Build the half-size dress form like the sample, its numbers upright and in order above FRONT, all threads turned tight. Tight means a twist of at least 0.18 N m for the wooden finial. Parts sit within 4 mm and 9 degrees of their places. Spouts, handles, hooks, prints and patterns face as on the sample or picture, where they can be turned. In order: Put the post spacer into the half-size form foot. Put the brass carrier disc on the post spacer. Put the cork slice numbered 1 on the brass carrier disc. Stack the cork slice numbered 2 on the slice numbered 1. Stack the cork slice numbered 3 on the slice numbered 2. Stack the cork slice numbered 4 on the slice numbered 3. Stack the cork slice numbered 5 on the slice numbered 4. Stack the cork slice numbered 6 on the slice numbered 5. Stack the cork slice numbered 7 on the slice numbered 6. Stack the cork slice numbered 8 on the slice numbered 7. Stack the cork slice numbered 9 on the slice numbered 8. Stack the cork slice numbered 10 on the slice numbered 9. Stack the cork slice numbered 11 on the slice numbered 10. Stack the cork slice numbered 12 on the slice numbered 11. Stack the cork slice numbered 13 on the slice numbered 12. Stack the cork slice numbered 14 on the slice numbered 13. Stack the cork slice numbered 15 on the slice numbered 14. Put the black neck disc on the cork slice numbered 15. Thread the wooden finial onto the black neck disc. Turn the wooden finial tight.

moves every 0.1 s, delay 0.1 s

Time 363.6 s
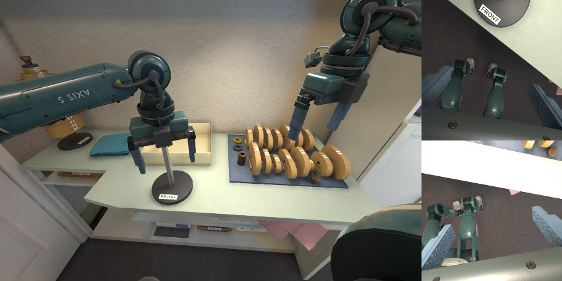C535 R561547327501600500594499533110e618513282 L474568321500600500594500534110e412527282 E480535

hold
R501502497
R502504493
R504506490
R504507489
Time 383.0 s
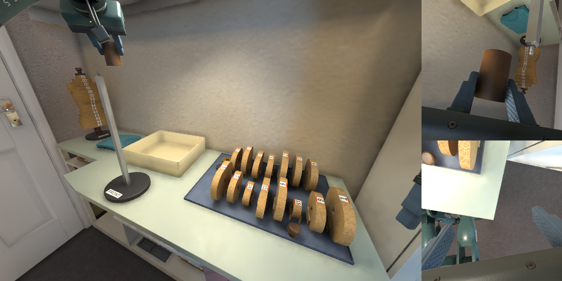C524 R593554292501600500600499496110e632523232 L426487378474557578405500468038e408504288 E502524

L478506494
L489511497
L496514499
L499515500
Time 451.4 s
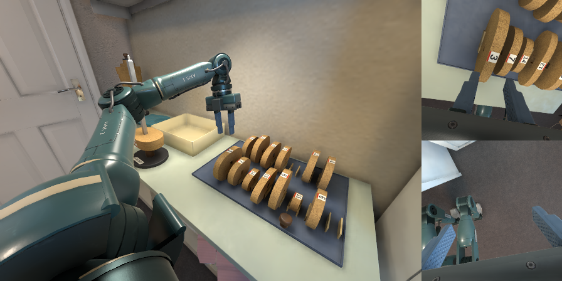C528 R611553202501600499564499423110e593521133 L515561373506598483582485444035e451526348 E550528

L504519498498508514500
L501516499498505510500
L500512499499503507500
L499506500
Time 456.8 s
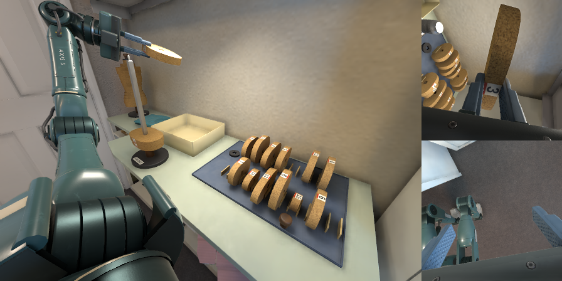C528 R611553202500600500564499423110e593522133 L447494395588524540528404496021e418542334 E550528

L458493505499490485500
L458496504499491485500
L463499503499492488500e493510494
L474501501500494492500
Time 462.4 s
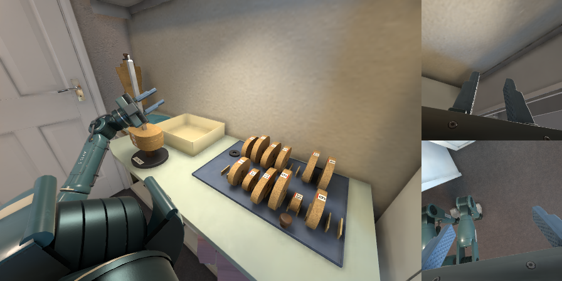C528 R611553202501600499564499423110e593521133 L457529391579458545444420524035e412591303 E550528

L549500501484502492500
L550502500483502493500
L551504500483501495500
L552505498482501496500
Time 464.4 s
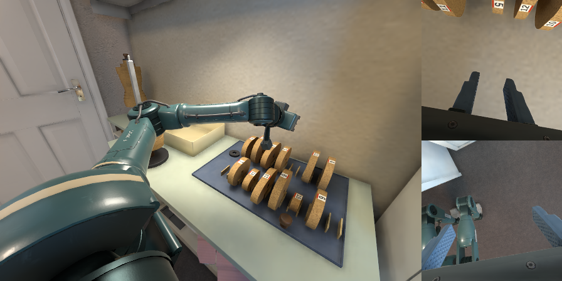C528 R611553202501600499564499423110e593522133 L573550376564543563431496572035e464537352 E550528

L545514484485496510500
L544515484486496511500
L542516484486497511500
L538518485486497511500
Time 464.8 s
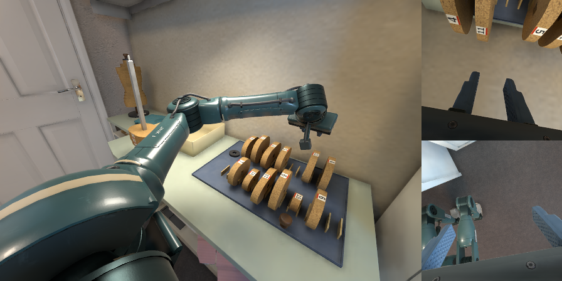C528 R611553202501600499564499423110e593522133 L592557369552566554428501569035e490534348 E550528

L535519486487496511500
L530521487488496511500
L523523489489497511500
L513521494492498508500
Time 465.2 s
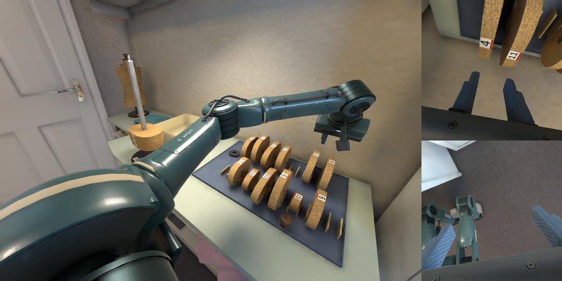C528 R611553202501600499564499423110e592522133 L605565364538582543424501565035e507533340 E550528

L506515497495499505500
L501508499
hold
hold
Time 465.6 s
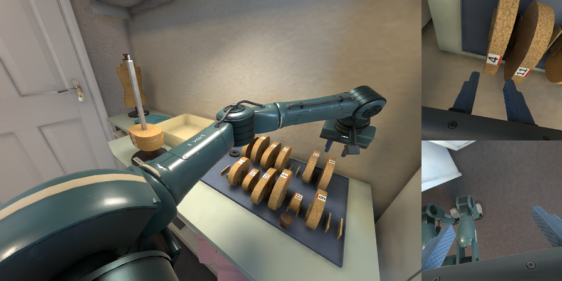C528 R611553202501600500564499423110e593522133 L607571362532587538423500564035e516535335 E550528

hold
L501506501
L501513500
L501521499e498507502
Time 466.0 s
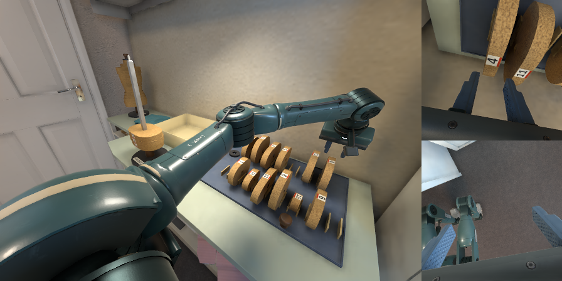C528 R611553202501600500564499423110e593522133 L607573362532587538423500564035e516536335 E550528

L501524499e498508502
L500522500
L500516500
L500508500
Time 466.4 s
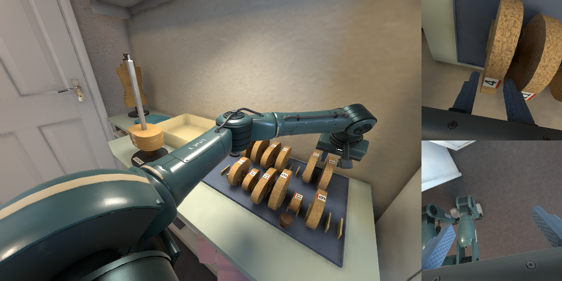C528 R611553202500600500564499423110e593522133 L607583362532586539423500564035e515540336 E550528

hold
hold
hold
L500499500500500500481
hold
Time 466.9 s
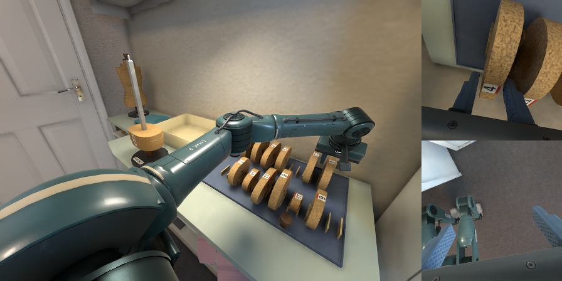C528 R611553202501600500564499423110e593522133 L607583362532586538423500564034e515541336 E550528

hold
hold
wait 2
L500496500
L500490500
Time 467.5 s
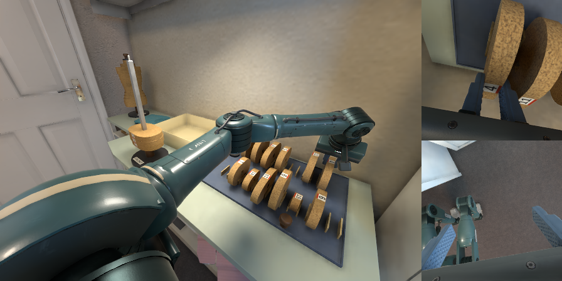C528 R611553202501600500564499423110e593522133 L607583362532586538423500564021e515540336 E550528

L499478498500499499500
L495466497500498497500
L489459495500495493500
L483458491500492488500
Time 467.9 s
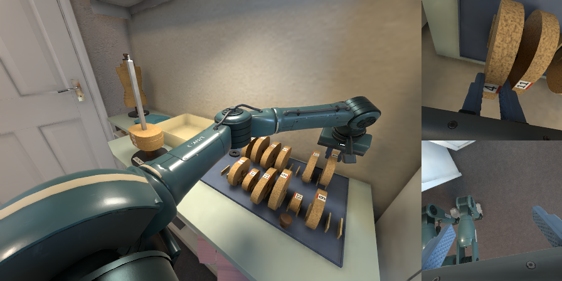C528 R611553202500600500564499423110e592522133 L606572361534585539422503562021e512535338 E550528

L479459489500491485500e467485517
L478460489500490485500
L478462489500490486500
L480464490500490486500
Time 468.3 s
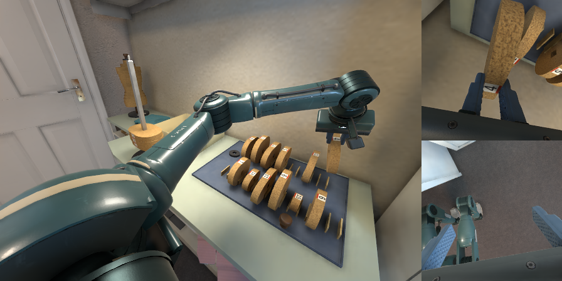C528 R611553202500600500564499423110e593522133 L597554356546576545416520551021e499529344 E550528

L483469492500492488500
L489479495500495492500
L494489497500497496500
L498496499
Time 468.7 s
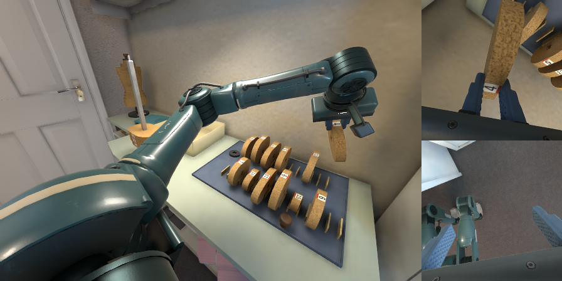C528 R611553202500600500564499423110e593522133 L591542353553569550416533543021e493527346 E550528

hold
hold
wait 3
L500501500
hold
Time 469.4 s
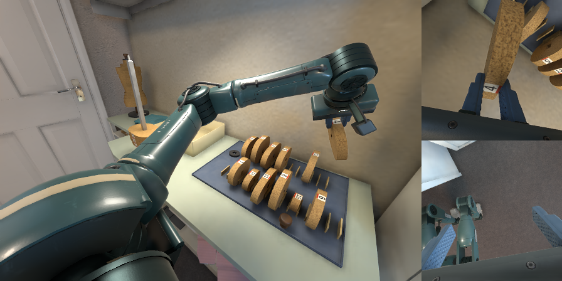C528 R611553202501600500564499423110e593522133 L590541353553568551416534542021e493527346 E550528

hold
hold
B499503504
B496509514
B493517527
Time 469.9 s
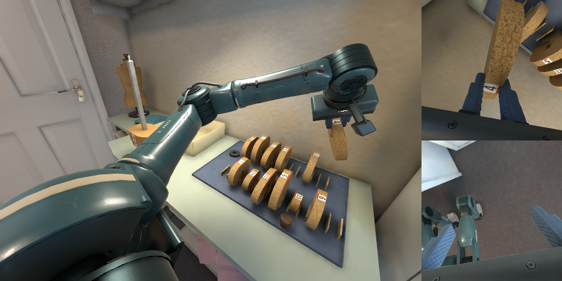C528 R611553202500600500564499423110e592522133 L590542353553568551416534542021e493527346 E550528

L499500501499500499500 B491523537
B490526541
B490524538
B492518529
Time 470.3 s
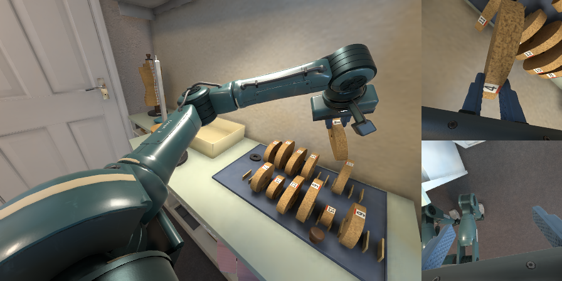C528 R611553202500600499564499423110e593522133 L590542353553568550416535541021e493527346 E550528

B496510516
hold
L501500499
hold
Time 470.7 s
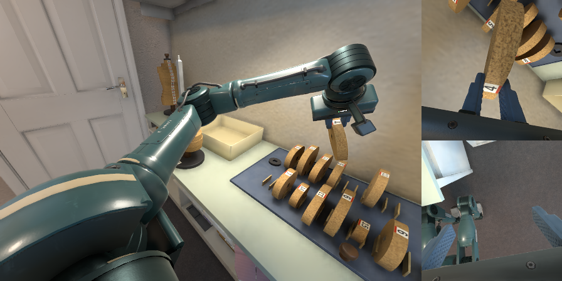C528 R611553202501600499564499423110e593522133 L590542353553568550416535542021e493527346 E550528

hold
hold
hold
E497500
E481500
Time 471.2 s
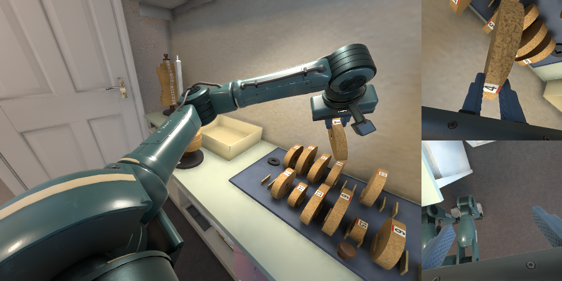C528 R611553202501600500564499423110e593522133 L590542353553568550416535541021e493527346 E550528

E457500
E439500
E441500
hold
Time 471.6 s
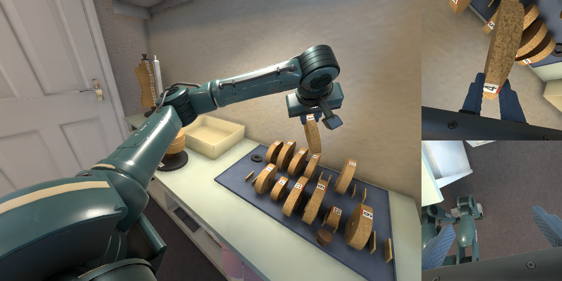C528 R613553218501600500574499433110e605522147 L572542364545568557411535529021e476527343 E542528

hold
hold
hold
hold
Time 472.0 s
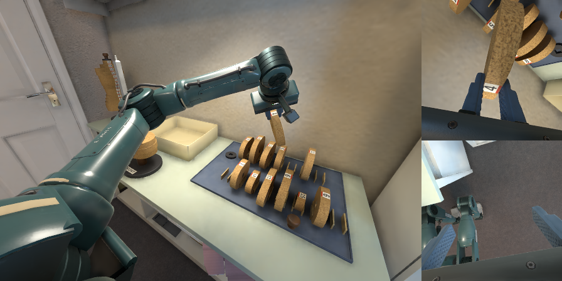C528 R614553233501600500582499443110e615522161 L553542373537568563408535517021e461527339 E534528

hold
hold
L494497500501500498500
L486494501502499495500
L473490504504498491500
